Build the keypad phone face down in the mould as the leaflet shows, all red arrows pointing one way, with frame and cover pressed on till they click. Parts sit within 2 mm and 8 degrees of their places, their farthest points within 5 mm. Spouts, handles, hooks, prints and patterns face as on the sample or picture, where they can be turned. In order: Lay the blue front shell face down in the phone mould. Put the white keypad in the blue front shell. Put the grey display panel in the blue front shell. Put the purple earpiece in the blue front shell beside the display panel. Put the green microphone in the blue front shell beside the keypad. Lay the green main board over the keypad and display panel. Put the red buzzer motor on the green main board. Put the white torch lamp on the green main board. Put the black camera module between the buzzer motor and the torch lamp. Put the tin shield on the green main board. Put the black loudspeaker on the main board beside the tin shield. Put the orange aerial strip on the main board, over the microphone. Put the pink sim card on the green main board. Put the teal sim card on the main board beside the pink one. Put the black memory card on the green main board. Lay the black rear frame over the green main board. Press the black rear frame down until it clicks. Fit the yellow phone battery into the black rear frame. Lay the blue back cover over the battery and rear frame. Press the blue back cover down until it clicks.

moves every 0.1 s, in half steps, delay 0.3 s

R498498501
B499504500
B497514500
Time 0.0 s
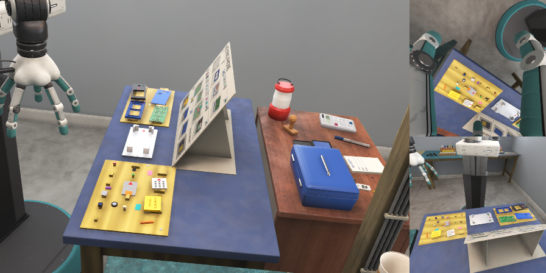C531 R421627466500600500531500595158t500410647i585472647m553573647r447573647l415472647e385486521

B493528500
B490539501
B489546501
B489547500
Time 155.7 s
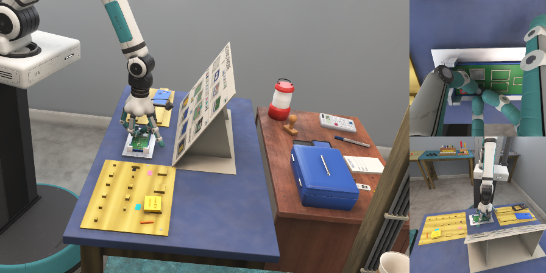C531 R468693565501600501417501444012t500487633i603466637m509511632r492511633l393465634e415544578

R497504499
R497506499
hold
hold
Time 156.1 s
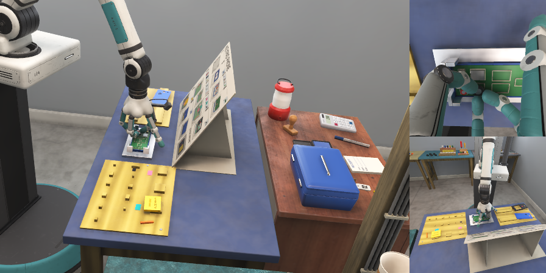C531 R468694565505600504417507444012t500487633i603466638m509511633r492511633l393465634e414544577

hold
hold
Rt500501500i502499498m500499500r500499500
Rt500500501i501500500m500499500r500499500
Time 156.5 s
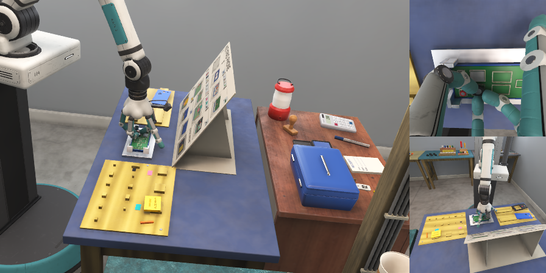C531 R468694565505600504417507444012t500487633i603466638m509511633r492511633l393465634e415544577

Rt500499500m500501500r500501500
Rm501501500r499501500
Rt500497499i502499498m501502500r499502500l499500499
Ri506498495l497499497
Ri507498494l496499496
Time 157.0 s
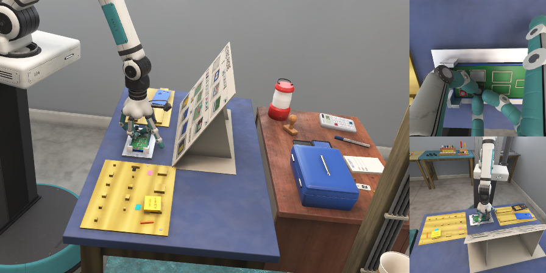C531 R468694565505600504417507444013t500486633i603466637m509512633r491512633l393465634e415544577

Ri507498494r499501500l496499497
hold
Ri503499497l496499497
Rl496499497
hold
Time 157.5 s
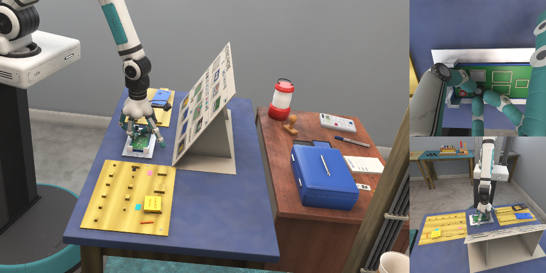C531 R468694565505600504417507444017t500483632i610464631m510513633r490513633l391464633e415544577

hold
R499482492499498498500
R499466479499494498500
R499468449500484500500
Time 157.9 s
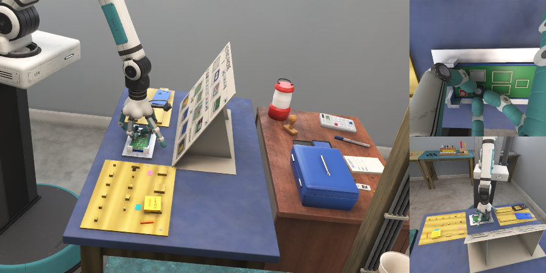C531 R468694565505600504417507444017t500483632i612464629m510513633r490514633l388464630e415544577

R502478421501470502500t500498500m501502500r499501500
R504490401501458502500t500495500m503505500r497504500
R502496396500450500500t500493500m504506500r496506500
R500498394500446500500
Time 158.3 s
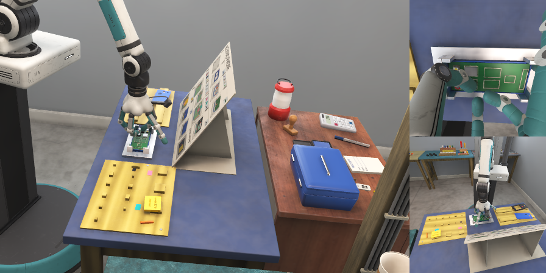C531 R468689558505600505423507437017t500483632i612463629m510513633r490514633l387463629e411543573

R500498396500442500500
R504498401498440501500
R505498405498438501500
R507498409498438501500
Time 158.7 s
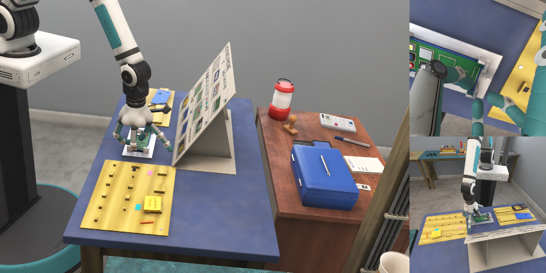C531 R469688538503600507446507416030t500477632i612463629m513518633r487518633l387463629e412546565

R507500411498440501500
R510500412498440501500
R512498411497440499500
R515498408497438499500
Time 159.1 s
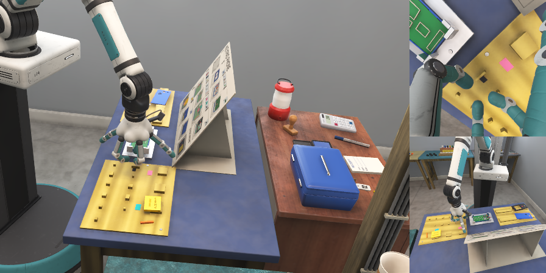C531 R470688515498600506495506400032t500476632i612463629m514519633r486520633l387463629e414554552

R517498407498438501500
R518500405498440501500
R521500400497442499500
R521498400497446499500
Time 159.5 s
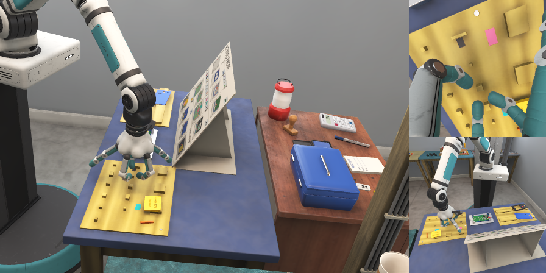C531 R473688495496600504539506408032t500476632i612463629m514519633r486520633l387463629e416563544

R519500402497452499500
R517506414497464499500
R512512430497474499500
R508516455497484499500
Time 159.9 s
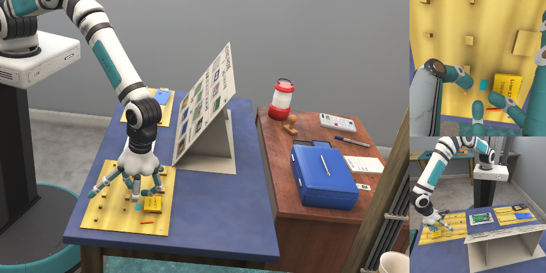C531 R478688474495600502573505432032t500476632i612463629m514519633r486520633l387463629e419578534

R505520477499492498500
R502512493500496500500
hold
R499498503
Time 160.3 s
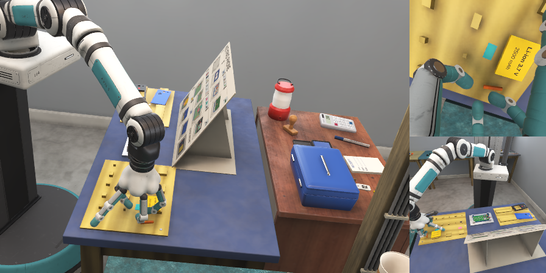C531 R480692460495600500584504446032t500476632i612463629m514519633r486520633l387463629e420590529

hold
hold
hold
R499496503
R499496504
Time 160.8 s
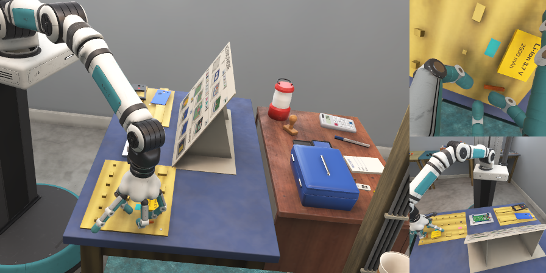C531 R481693460495600500585505447032t500476632i612463629m514519633r486520633l387463629e420591529

hold
hold
hold
R498506501
R496514501
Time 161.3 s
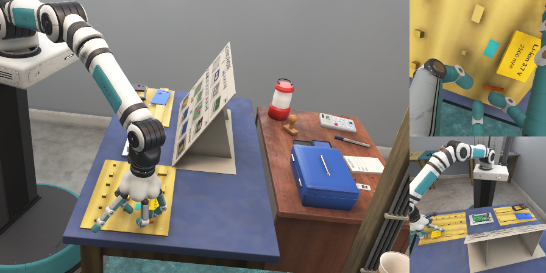C531 R481693460495600500585505447032t500476632i612463629m514519633r486520633l387463629e420591529

R496518501
R496514501
R491508499
R485500499
R480498498
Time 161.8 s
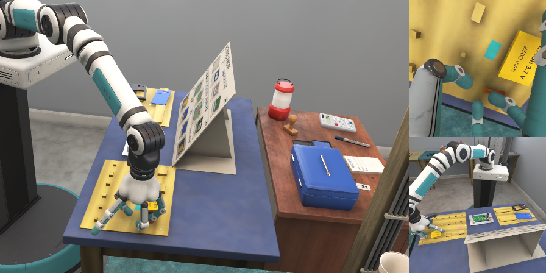C531 R480696460494600500585505447032t500476632i612463629m514519633r486520633l387463629e420593529

R480498496
R480500496
R480498496
R480498498
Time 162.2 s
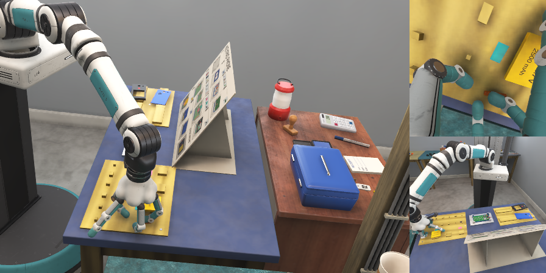C531 R478697459495600500585505447031t500476632i612463629m514519632r486520633l387463629e419591528

R480498498m501501501
R482500498
R484498497
hold
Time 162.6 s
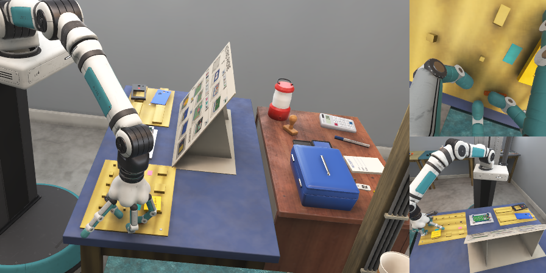C531 R474697458495600500585505447032t500476632i612463629m514519632r486520633l387463629e417588527

hold
R498494501m500501502
R498488501
R498482501m500501501
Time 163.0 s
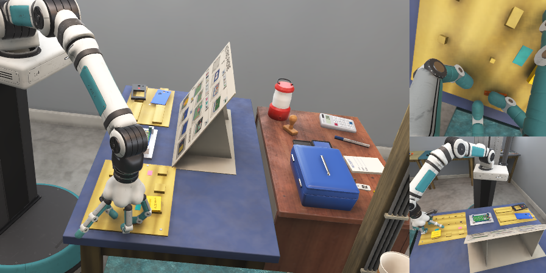C531 R471697458495600500585505447032t500476632i612463629m514519632r486520633l387463629e416587527

R499480503m500500499
R499486503m500499499
hold
hold
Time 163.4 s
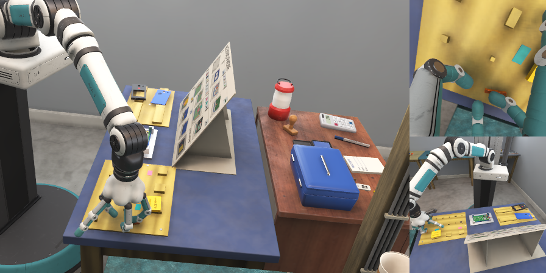C531 R471694458495600500585505447033t500476632i612463629m514520634r486520633l387463629e416586528

R511492501499502498500
R520486502499506498500
R518490502499522498500
R509496501499538498500t500502500m498498500r501498500
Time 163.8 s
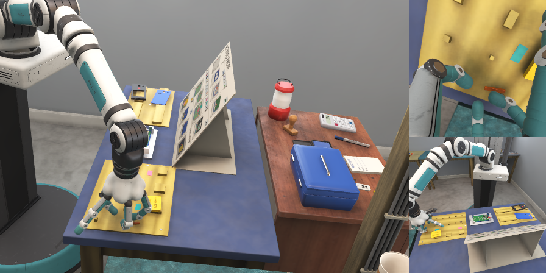C531 R471693458495600500585505447032t500476632i612463629m514519633r486520633l387463629e416586528

R506498500499550498500t500505500m496496500r503496500
R505498502499554496500m496496500r503496500
R505498502499554496500t500504500m497495499r503496499
R504496501499550496500t500504500m497496499r503496499
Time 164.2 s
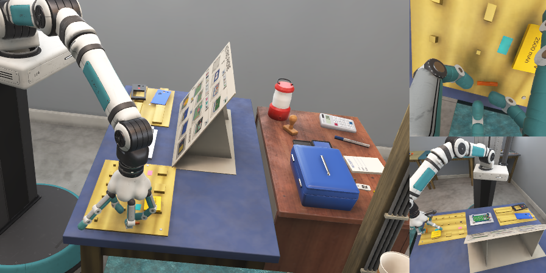C531 R475692457496600501572503431030t500477632i612463629m514519633r486519633l387463629e417587528

R504498501499544496500t500500499m500499500r500499500
R504498501499538498500t500503498i499500502m498497498r502497498l502501502
R503498503499528498500t500501500i501500500m499499500r501499500l499500500
R503498503499518498500t500501500i499500500m499498499r501499499l500500501
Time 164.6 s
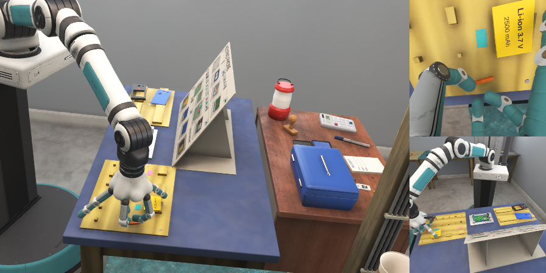C531 R476692457499600501540501409018t500483632i612463629m510513632r490514632l387463629e417587528

R501496502499510498500t500505497i497501502m496495497r504495497l504501503
Rt500510492i494502505m494491493r506492493l506502505
Rt500499502i502499499m501501502r499501502l498499498
Rt500496504i503499498m502504503r498503503
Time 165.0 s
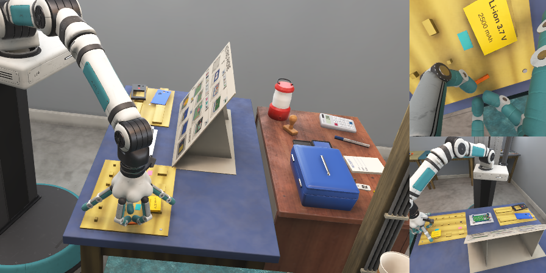C531 R478692458500600500522500403015t500484632i612464630m509512632r491513631l388464630e417587528

R498500501t500495505
R498510501i501500499
R499520503
R499524503
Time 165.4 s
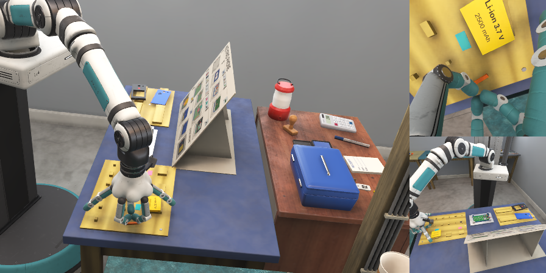C531 R477692458501600500522500402012t500486632i612463630m508510632r491511632l388464630e417587528

R499518503498500501500i502499498
R499510503
hold
Ri501500499
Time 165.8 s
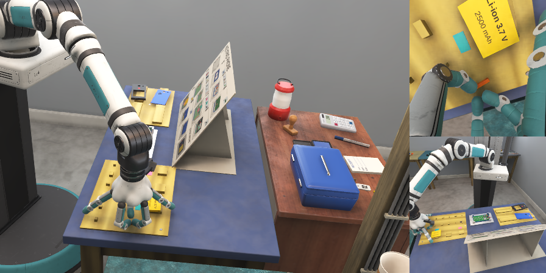C531 R478696458501600500522500402013t500485632i611464631m509512632r491512632l387463629e417589527

Rt500501500m499499500r501499500
R498498501t500505500m497496500r503497500
hold
Rt500505500m497496500r503496500
Rt500505500m497496500r503496500
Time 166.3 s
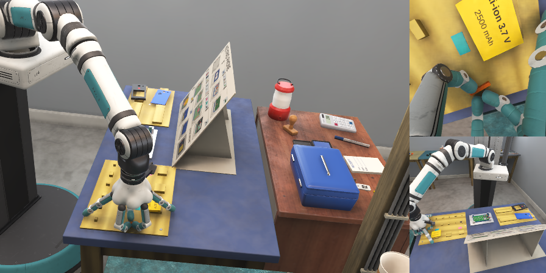C531 R477697458500600500522500402012t500486632i612464630m508511632r491511632l387463629e418590527

Rt500505500m496496501r503496500
Rt500501499m498499498r501499499l501500501
Rt500501497i499500500m498498496r502499497l504501503
Ri498500502l506502505
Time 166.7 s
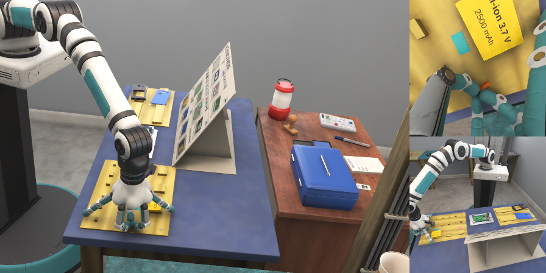C531 R477697457500600500522500402004t500491634i611464631m506508634r493508634l387463629e417590527

Ri498501502l506502505
hold
Rl503501503
Ri499500501l503501502
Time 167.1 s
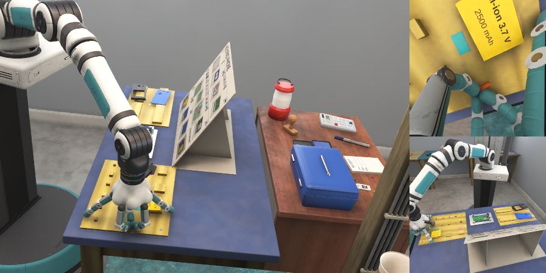C531 R477698458500600500522500402004t500490632i609465633m506508634r493509633l391464632e418590527

R499494503
R499478504
R499460511500494500500
R496452537500478500500
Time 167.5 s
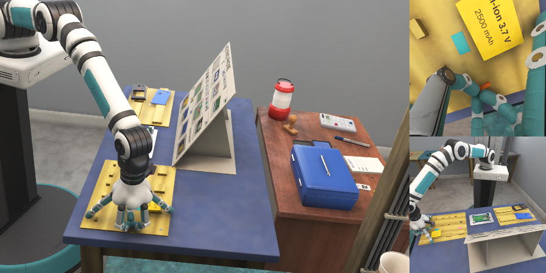C531 R477697458500600500522500402004t500490632i608465634m506508633r493509633l396466636e417590527

R494456563500460500500
R494468576500448500500
R494482574503442501500
R494492570503438501500
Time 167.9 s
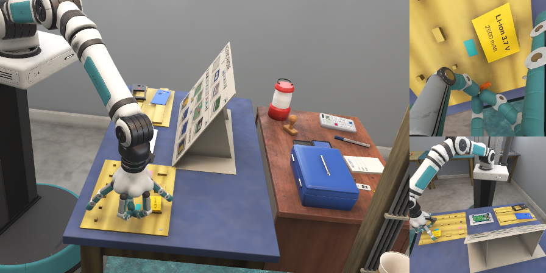C531 R477690463500600500532500405005t500490632i608465634m506508633r493509633l397466636e417583530

R495496565501438502500
R494496561501438502500
R494498557500440500500
R494498555500440500500
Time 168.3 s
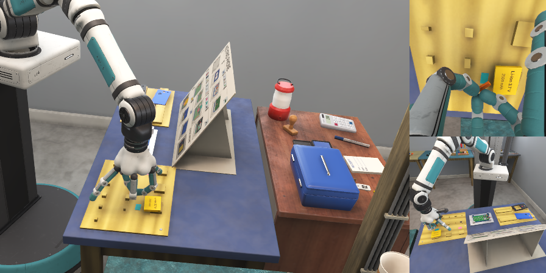C531 R476687480499600500574500432005t500490632i608465634m506508633r493509633l397466636e416567539

R495498554501438502500
R495498553501438502500
R495498553500440500500
R495496553500440500500
